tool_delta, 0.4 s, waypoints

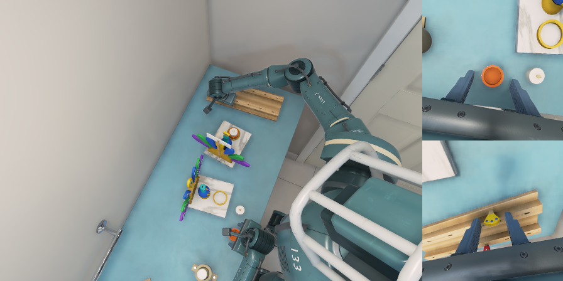R 15 1118 639, 15 94 30, -89 -1 45, 43. L 45 1111 83, -31 94 15, 46 1 89, 64. Base. Camera 1163, -4 93 37, 100 4 0

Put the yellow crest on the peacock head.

R500500500500500500457
